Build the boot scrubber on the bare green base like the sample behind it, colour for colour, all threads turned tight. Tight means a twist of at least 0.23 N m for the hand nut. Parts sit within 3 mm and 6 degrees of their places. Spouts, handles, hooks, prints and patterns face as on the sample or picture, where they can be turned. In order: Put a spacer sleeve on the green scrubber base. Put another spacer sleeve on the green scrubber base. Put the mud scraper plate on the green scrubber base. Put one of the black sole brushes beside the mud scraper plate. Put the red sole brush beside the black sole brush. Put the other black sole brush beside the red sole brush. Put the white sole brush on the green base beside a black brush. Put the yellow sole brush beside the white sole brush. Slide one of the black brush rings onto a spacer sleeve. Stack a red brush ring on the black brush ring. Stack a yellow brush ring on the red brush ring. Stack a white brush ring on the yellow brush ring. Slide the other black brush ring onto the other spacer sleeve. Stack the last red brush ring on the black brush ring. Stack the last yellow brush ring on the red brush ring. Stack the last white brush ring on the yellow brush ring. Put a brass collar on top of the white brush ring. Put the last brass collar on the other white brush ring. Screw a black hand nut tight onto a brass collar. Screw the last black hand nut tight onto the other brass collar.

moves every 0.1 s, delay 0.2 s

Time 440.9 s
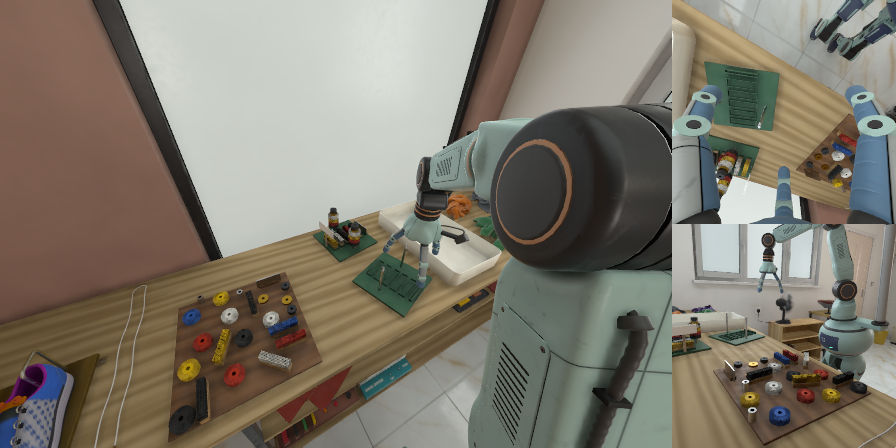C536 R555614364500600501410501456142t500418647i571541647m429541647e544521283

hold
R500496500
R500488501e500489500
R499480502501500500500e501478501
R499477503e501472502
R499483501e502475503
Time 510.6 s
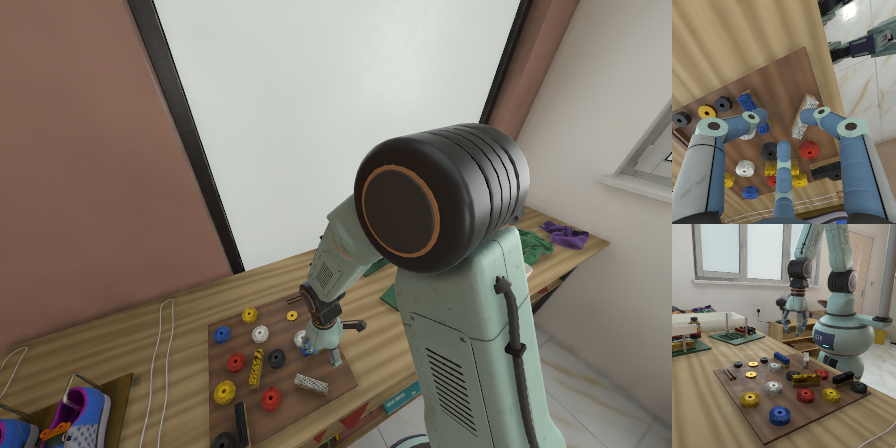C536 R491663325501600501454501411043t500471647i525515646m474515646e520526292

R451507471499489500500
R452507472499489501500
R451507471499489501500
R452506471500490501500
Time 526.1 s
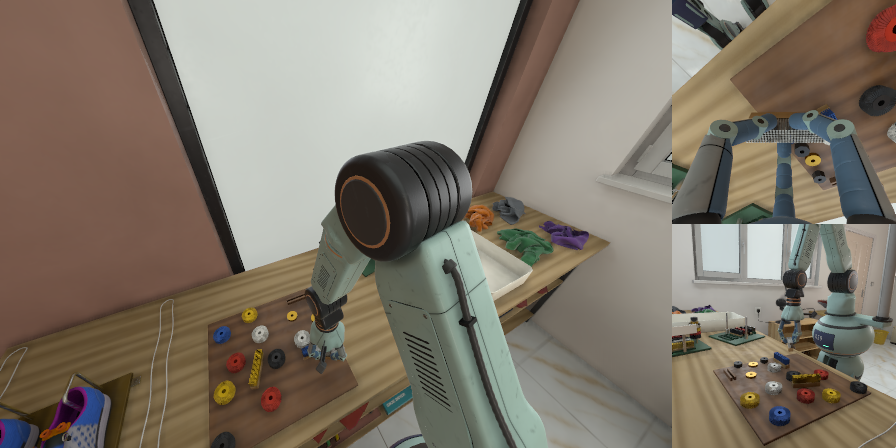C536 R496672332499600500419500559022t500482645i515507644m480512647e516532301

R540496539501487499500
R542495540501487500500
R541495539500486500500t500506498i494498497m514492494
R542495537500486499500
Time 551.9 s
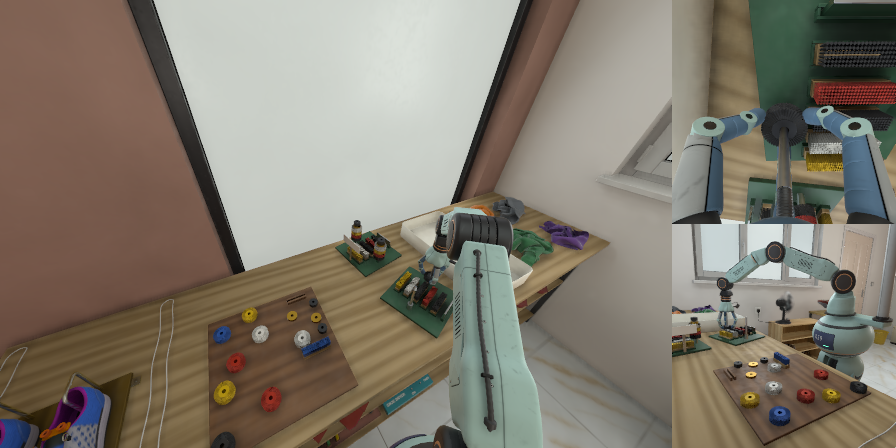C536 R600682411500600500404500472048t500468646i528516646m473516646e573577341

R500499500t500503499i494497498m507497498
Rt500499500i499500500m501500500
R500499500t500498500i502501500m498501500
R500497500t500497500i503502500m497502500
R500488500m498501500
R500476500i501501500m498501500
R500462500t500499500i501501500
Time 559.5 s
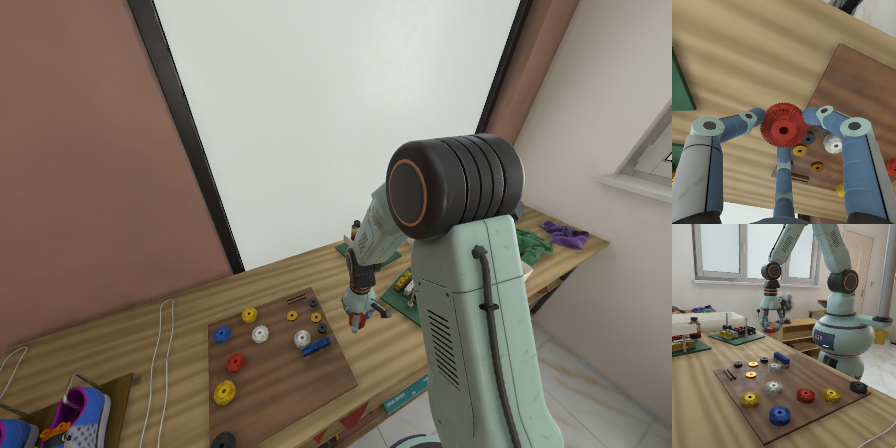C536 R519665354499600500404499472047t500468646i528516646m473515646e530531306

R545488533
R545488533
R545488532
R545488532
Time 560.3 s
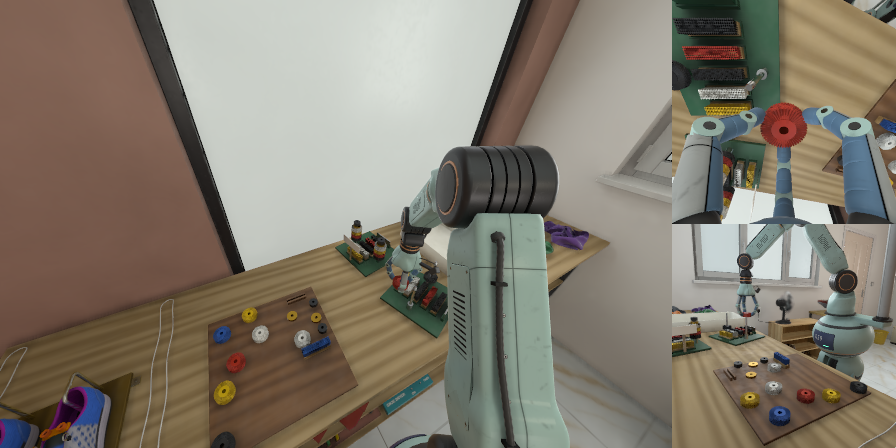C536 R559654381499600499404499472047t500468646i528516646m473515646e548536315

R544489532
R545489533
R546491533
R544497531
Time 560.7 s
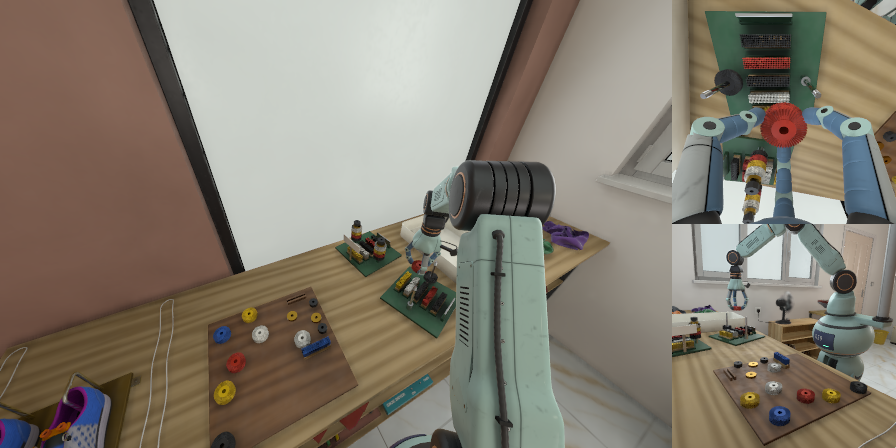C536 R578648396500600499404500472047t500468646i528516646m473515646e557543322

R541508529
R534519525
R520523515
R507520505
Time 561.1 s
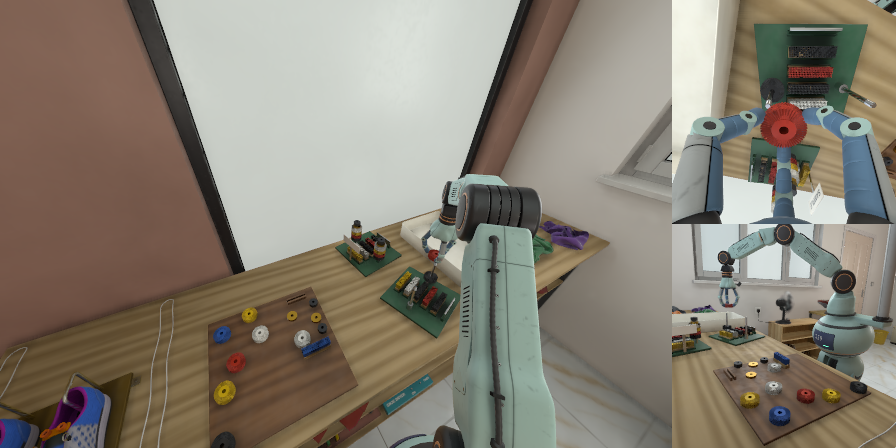C536 R597649408500600499404500472047t500468646i528516646m473515646e567556331

R500511500
hold
hold
hold
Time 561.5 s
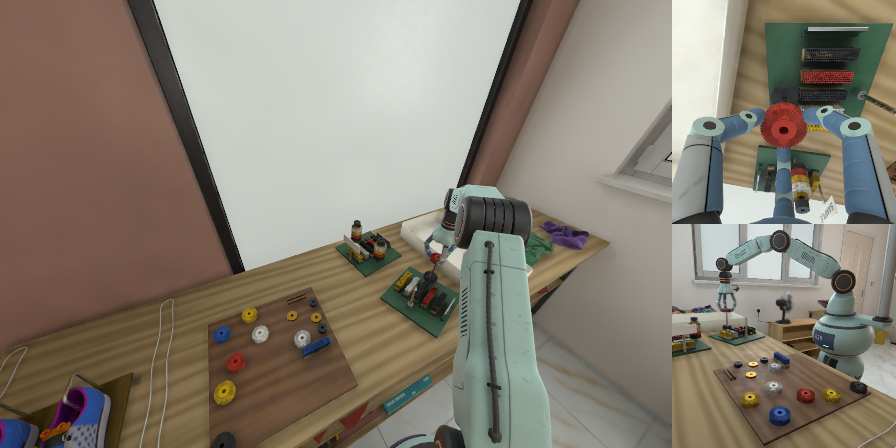C536 R600656411500600500404500472047t500468646i528516646m473515646e571565335

hold
R499501500
R499503500
R500506500
R500509500
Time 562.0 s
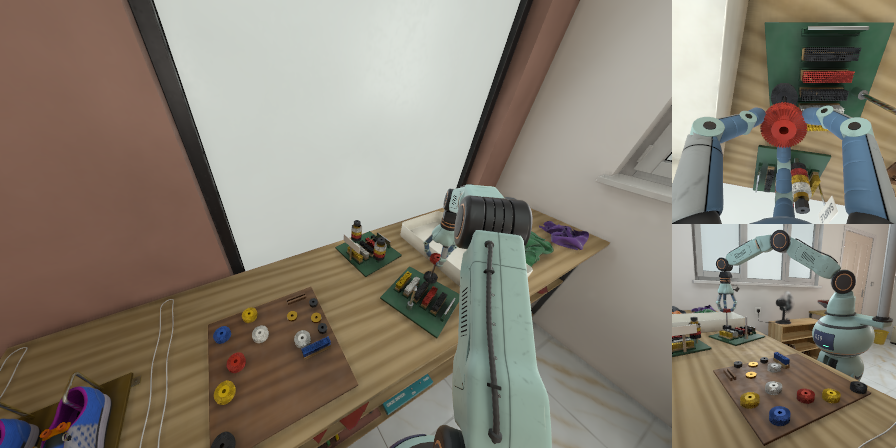C536 R600657411500600500404500472047t500468646i528516646m473515646e571564335

R500516500
R500523500
R500532500
R500538499
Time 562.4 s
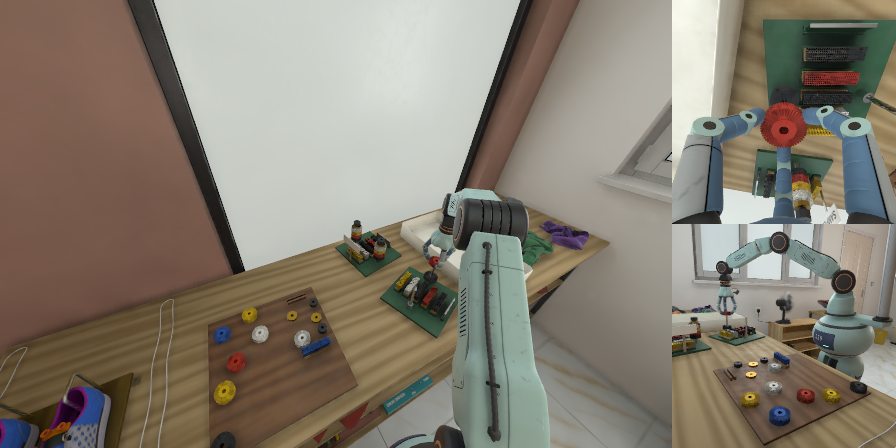C536 R600662411500600500404500472047t500468646i528516646m473515646e571566336

R500533500
R500521500
R500510500
R500504500
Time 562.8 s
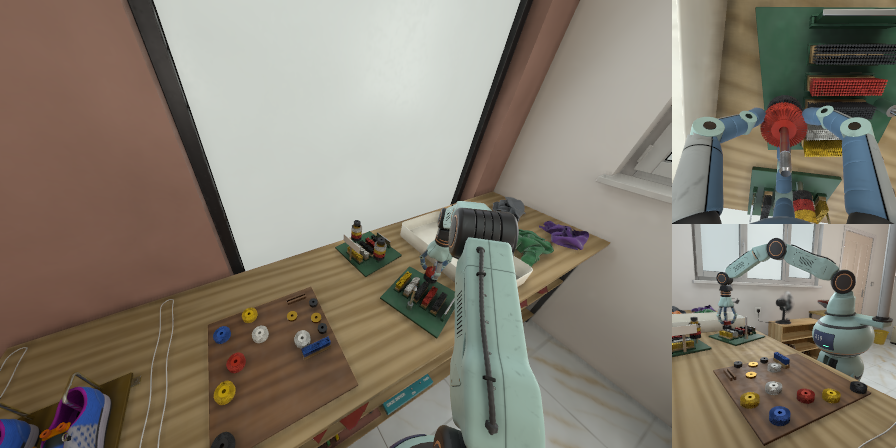C536 R600676411500600500404500472047t500468646i528516646m473516646e572573339

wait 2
Rt500504499i495496498m506497498
R500499500t500501500i499500500m501500500
Rt500498500i502501500m498501500
R500497500t500497500i503502500m497501500
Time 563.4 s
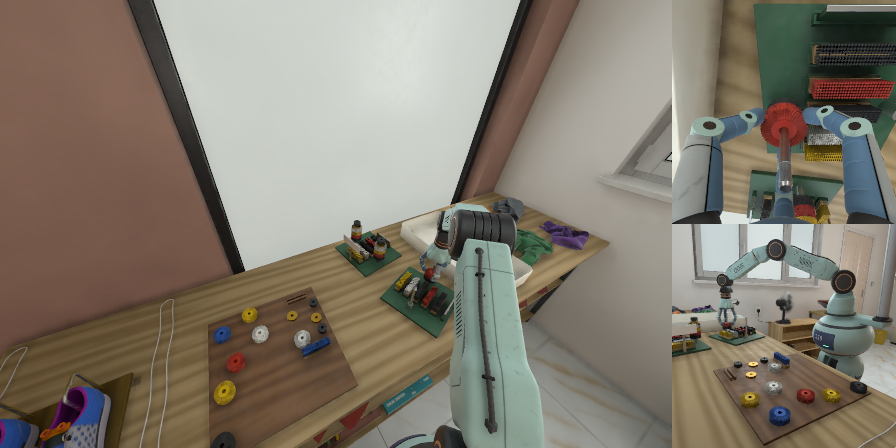C536 R600678411500600500404500472048t500468646i528516646m473516646e572575340

R500488500i502501500m498501500
R499477500
R497464499t500499500m498501500
R494454499t500499500i501501500m498501500
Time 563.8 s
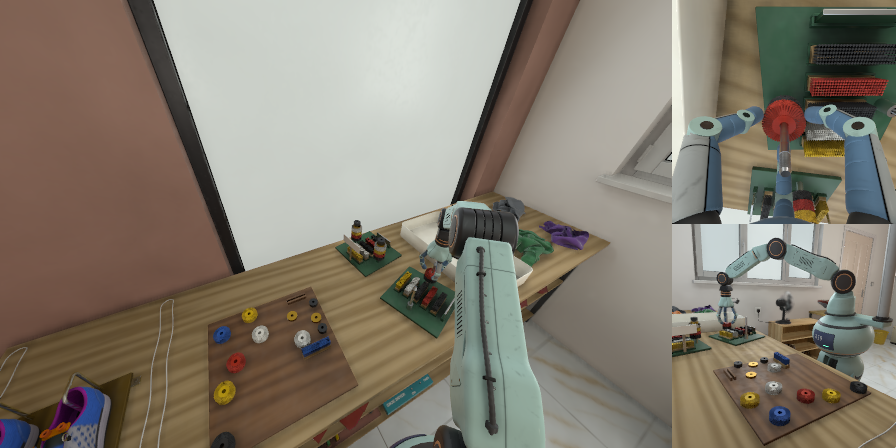C536 R600674411500600500404500472054t500465646i530518646m470517646e572573339

R485452497
R474457495
R461468492t500499500
R452481490
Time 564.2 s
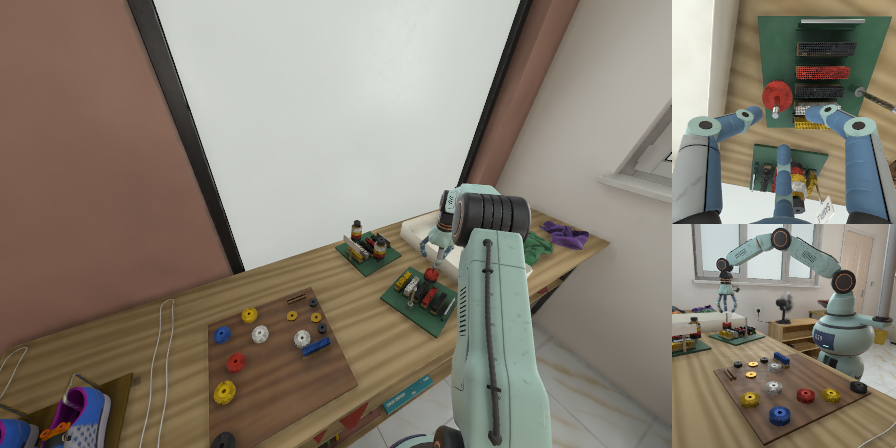C536 R595655410500600500404500472056t500464646i531518646m468518646e569562335

R450495490i501500500
R448504489
R447508489
R447509489
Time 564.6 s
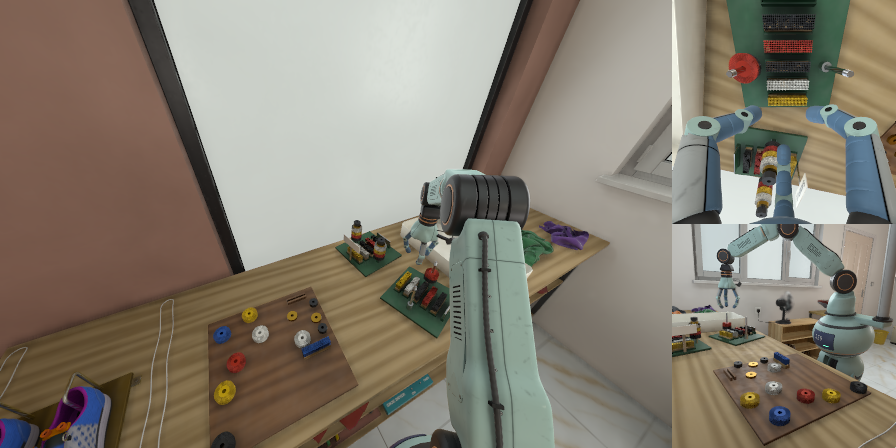C536 R575648406501600500404501472057t500463646i532519646m468518646e558551329

R448509489
R448509488
R447510488
R449510489
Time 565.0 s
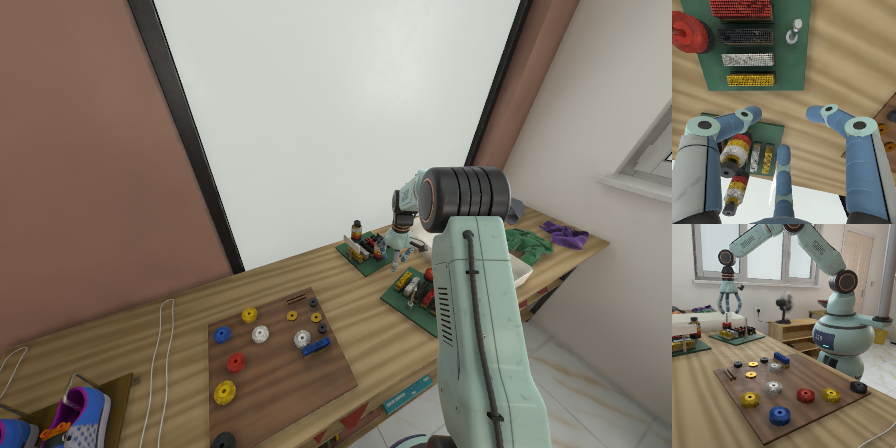C536 R551652401500600500404500472058t500463646i532519646m468518646e547546327

R447510489
R448509489
R447510489
R449510489
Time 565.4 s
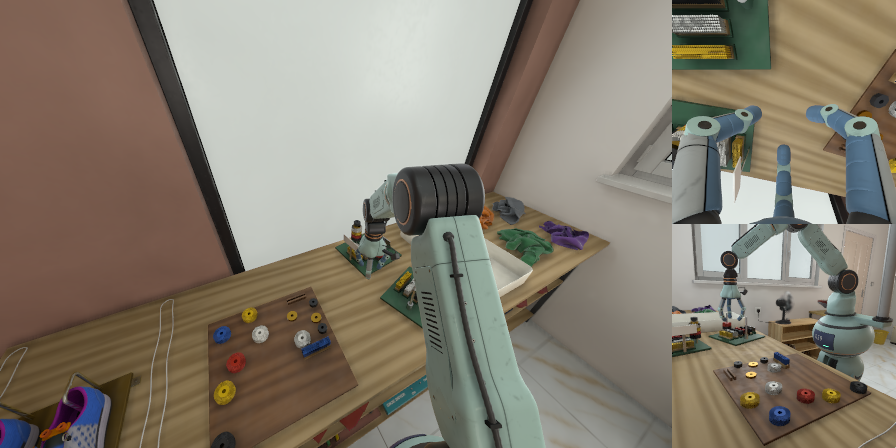C536 R528657396500600500404500472058t500463646i532519646m468518646e537545325

R448510488
R448509489
R448509489
R448510489500500500500
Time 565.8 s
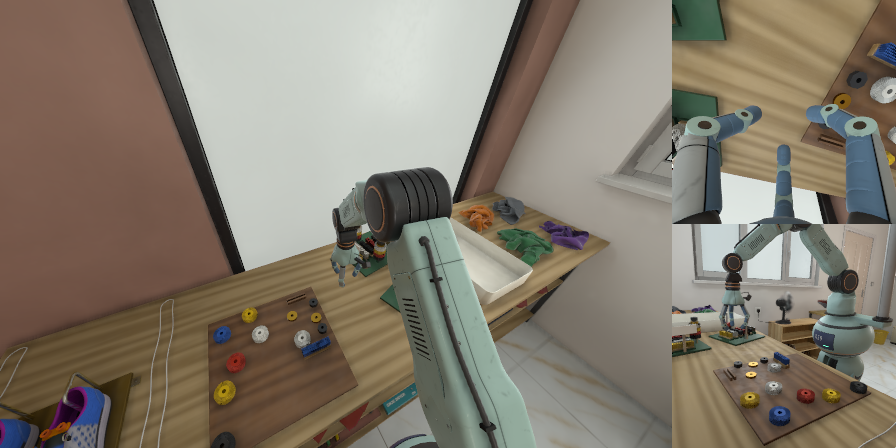C536 R505661391500600500404500472058t500463646i532519646m468518646e526547324

R447510489
R448510489
R448510489
R447510489
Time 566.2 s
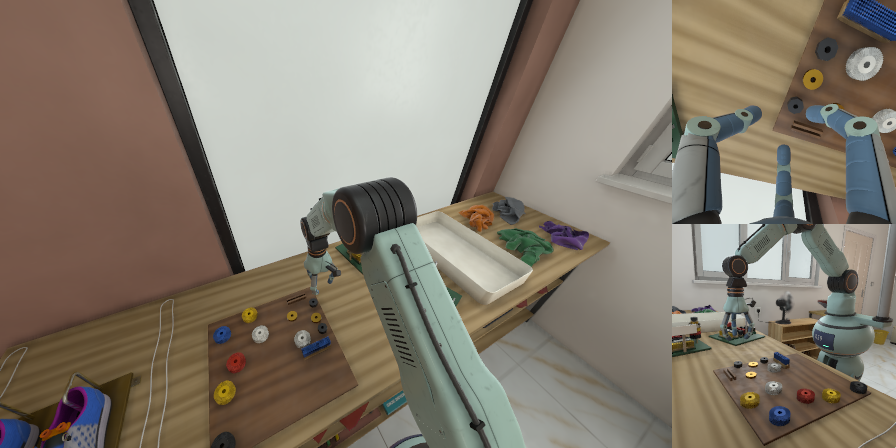C536 R483665386501600500404501472058t500463646i532519646m468518646e514551323

R447509489
R449509489
R449510489
R447511489
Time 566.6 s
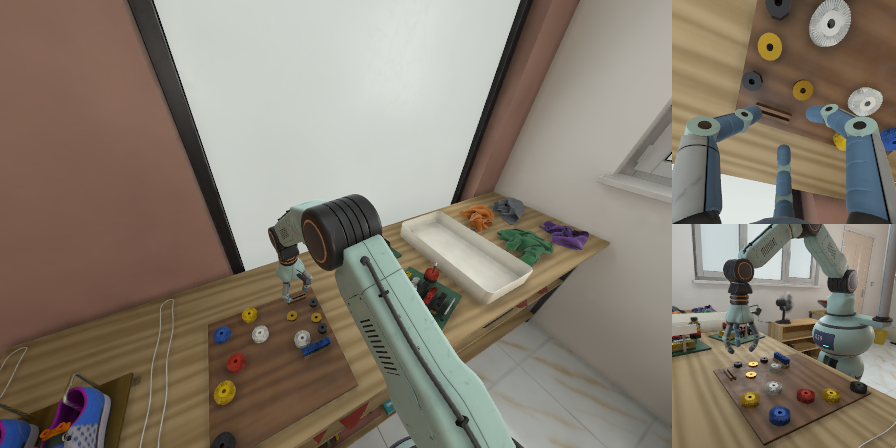C536 R460669381501600500404500472058t500463646i532519646m468518646e502558323

R448511489
R448511489
R451511489
R456512491
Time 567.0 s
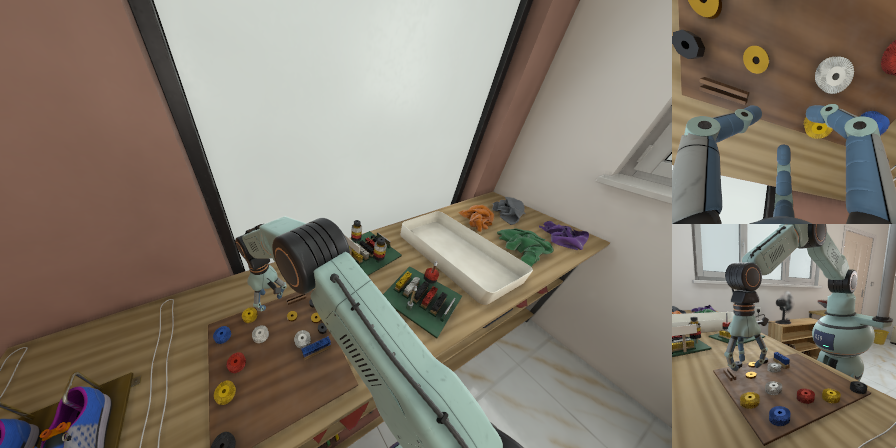C536 R436674376501600499404500472058t500463646i532519646m468518646e490569321

R469513494
R485513497
R495508499
R499503499
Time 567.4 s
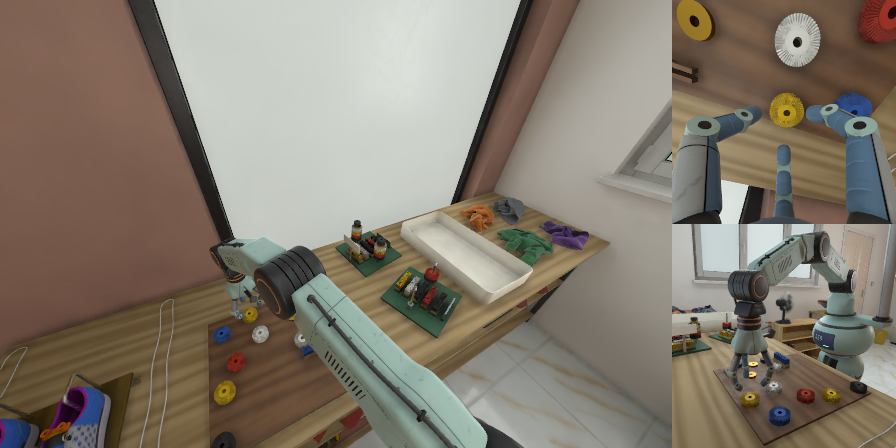C536 R420679373500600499404500472058t500463646i532519646m468518646e480584319

hold
hold
hold
R500511500
R501521500t500503500i497498500m502499500
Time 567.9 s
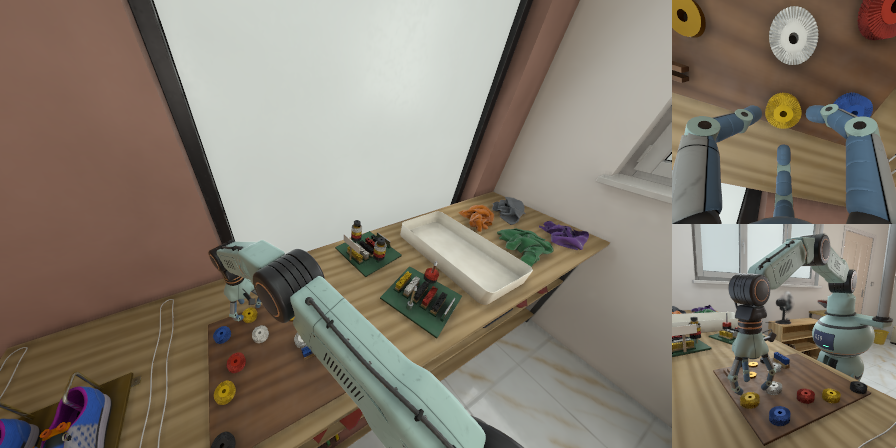C536 R419681372500600500404500472058t500463646i532519646m468518646e479586319

R501524500m504498499
R500519500501500500500t500504500m504498500
R500513500t500504500i497498500m504498500
Rt500504501i497498501m503498501
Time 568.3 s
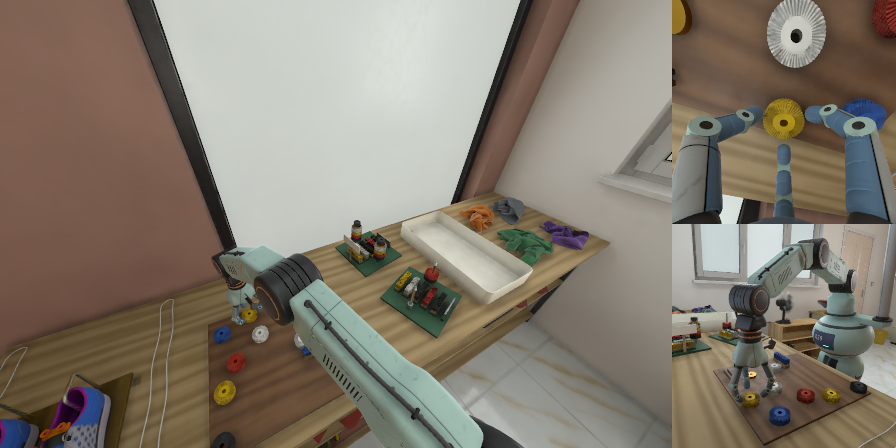C536 R420687372500600499404500472054t500465646i530517646m469517646e478590320

R500501500t500499500i500500501m500500501
Rt500503499i495497499m505497499
Rt500507497i490494496m510494496
Rt500510497i487493495m513493495
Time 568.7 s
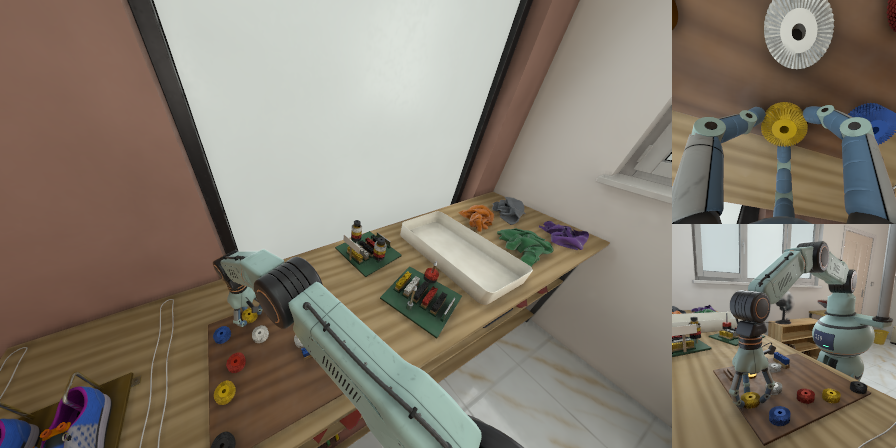C536 R419690373500600500404500472050t500467647i529517647m472516647e478592320

R501499500
R504490501i489494496m511494496
R509480502
R525475505
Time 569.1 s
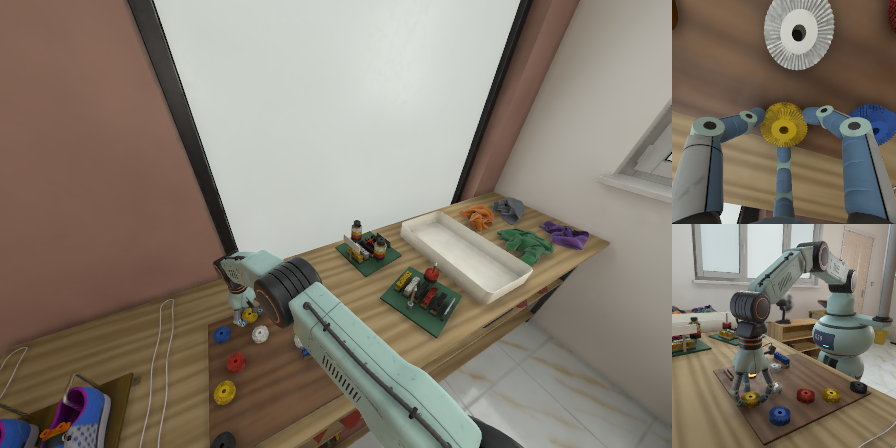C536 R420690372500600500404500472047t500468646i528516646m473515646e478592320

R541477509
R551481511
R554485512
R554488512
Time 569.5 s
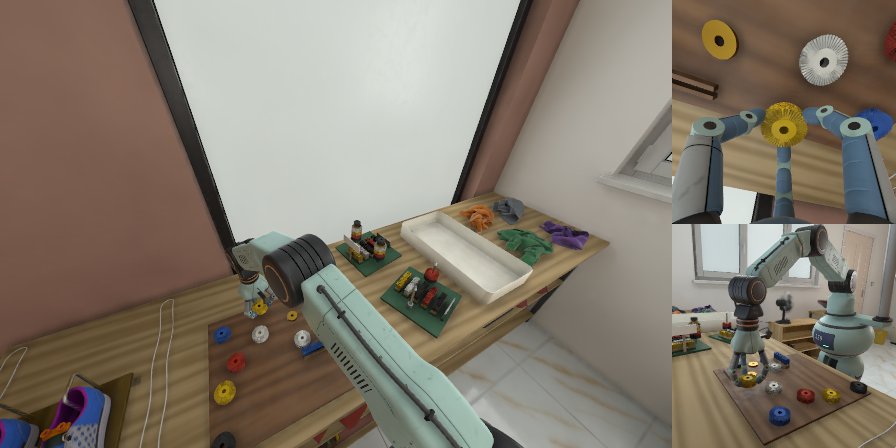C536 R433680375500600501404500472047t500468646i528516646m473515646e484578321

R554490512
R554490511
R555490511
R555490512
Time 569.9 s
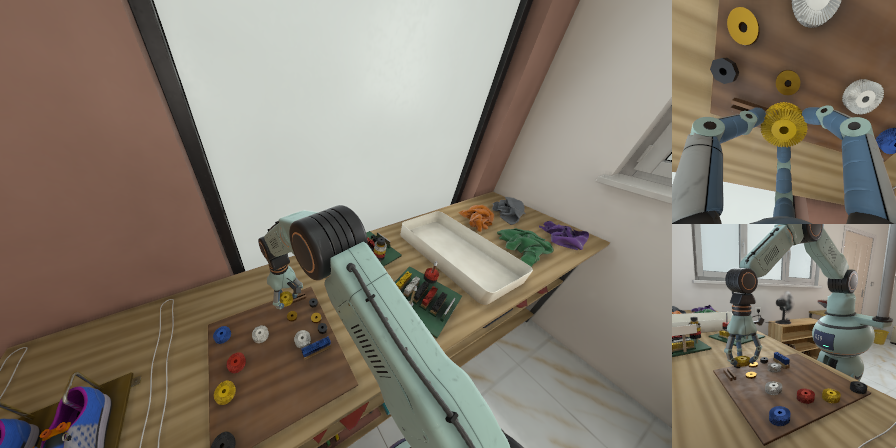C536 R457676380499600501404500472047t500468646i528516646m473515646e497564323

R554490512
R553490512
R555490512
R555490511499500500500
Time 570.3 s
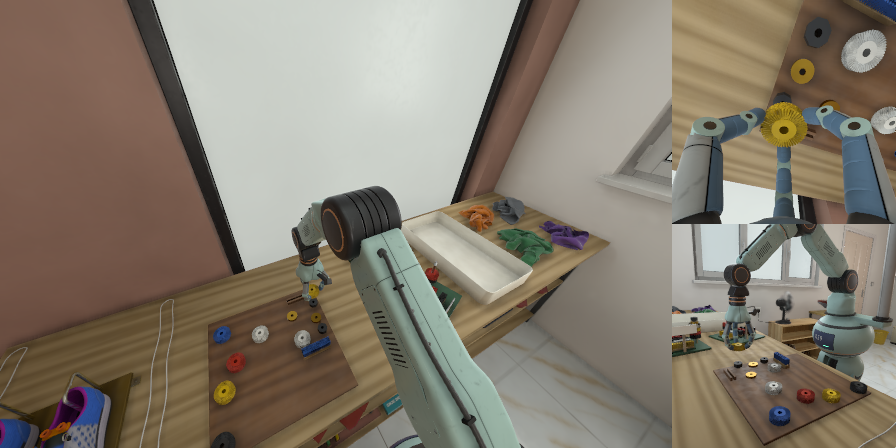C536 R481671386500600501404500472047t500468646i528516646m473515646e510555325

R555490511
R554490512
R555490512
R554490512
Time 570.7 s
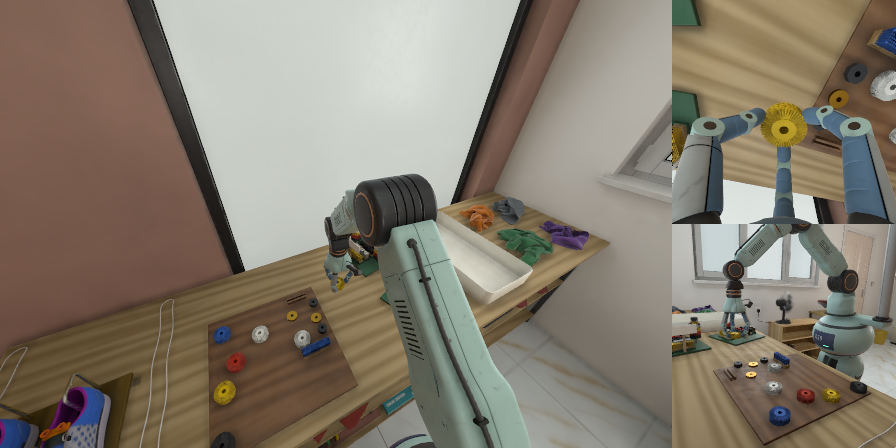C536 R505667391499600500404499472047t500468646i528516646m473515646e522550326

R553490512
R553491512
R555491511
R554491511
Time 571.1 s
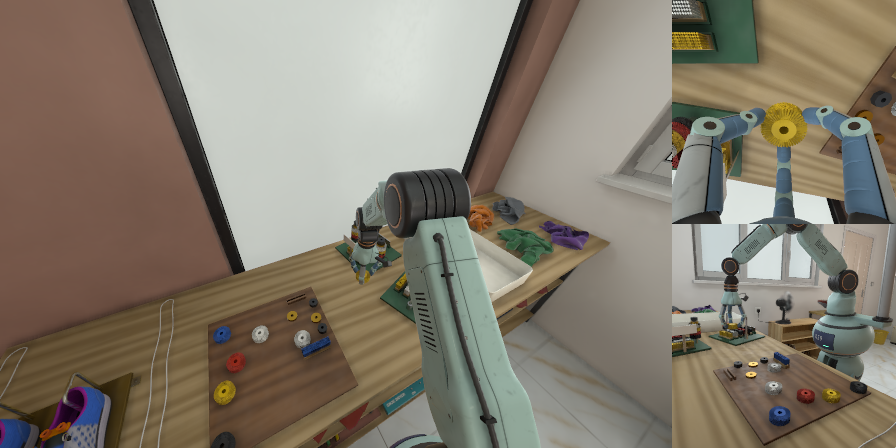C536 R529662396499600500404499472047t500468646i528516646m473515646e534548327

R553490512
R554490512
R555490512
R554491512
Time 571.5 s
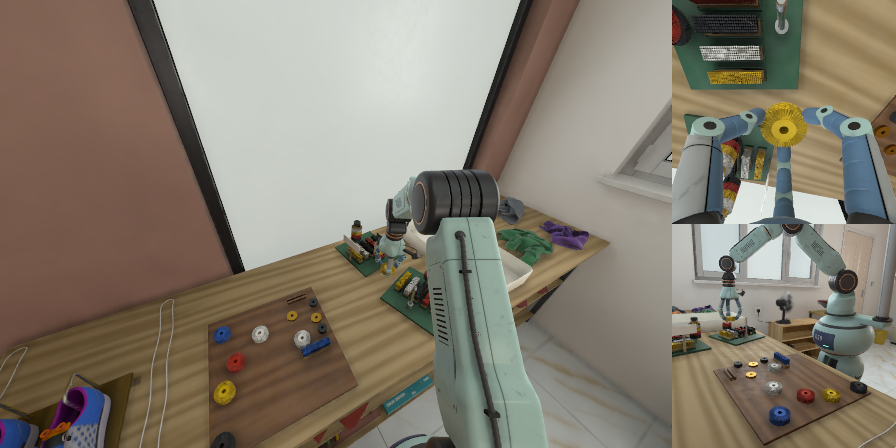C536 R553658401500600500404500472047t500468646i528516646m473515646e545549328

R555491512
R555491512
R555492512
R554495512
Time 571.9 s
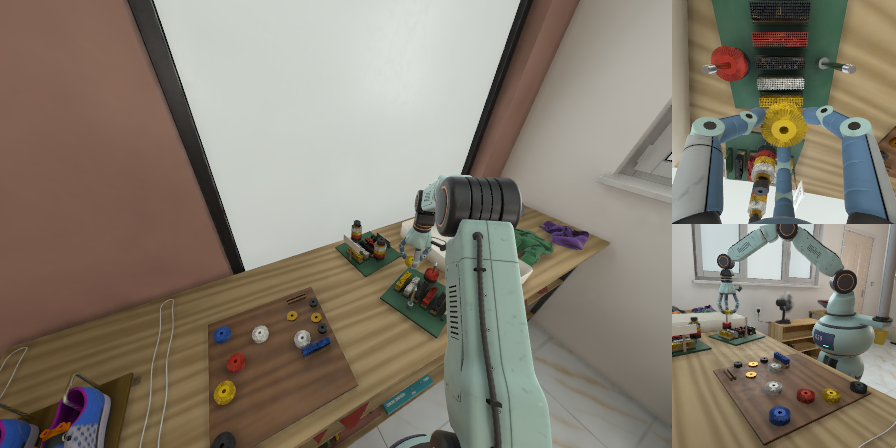C536 R577654406500600500404500472047t500468646i528516646m473515646e557552330

R548499511
R532507507
R514514503
R503510501
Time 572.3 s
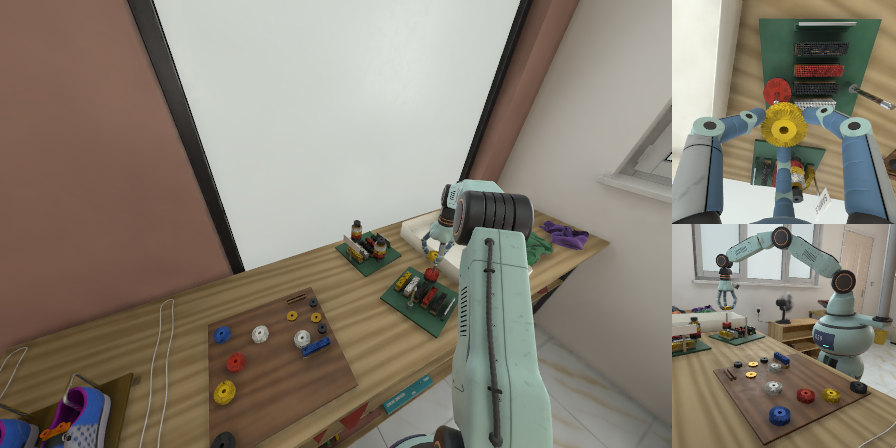C536 R598653410500600500404500472047t500468646i528516646m473515646e568561334

hold
R500500500
hold
hold
R499501500
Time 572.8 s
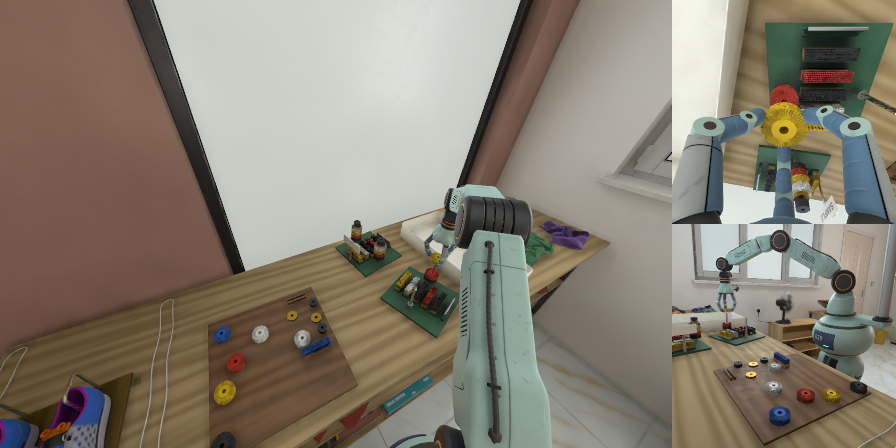C536 R600656411500600500404500472047t500468646i528516646m473515646e571564335

R499503499
R500505499
R500508500
R500512500
R500517500
